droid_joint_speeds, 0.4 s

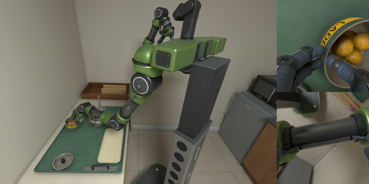R joints -5 80 126 -4 115 2, 276 -197 1513, 0 0 -100, 100 0 0, 126, tips 0 -75 146, 12 74 147, -12 74 147. L joints 12 23 67 -13 -39 -163, 708 379 876, 21 9 -97, 90 38 22, 0, tips 0 8 144, 12 -5 146, -12 -5 146. Torso joints 699. Base. Camera -289 667 1697, 61 -63 -48, -71 -70 3

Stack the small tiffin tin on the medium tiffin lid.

[0.00, 0.00, 0.00, 0.00, 0.00, 0.00, 0.00, 0.000, 0.000, 0.000, 0.000, 0.000, 0.000, 0.000, 0.000, 0.000, -0.06, -0.04, 0.42, 0.02, -0.39, -0.04, 1.00, 0.000, 0.000, 0.000, 0.000, 0.003, -0.001, 0.000, 0.002, 0.001, 0.000, 0.000, 0.000, 0.000]
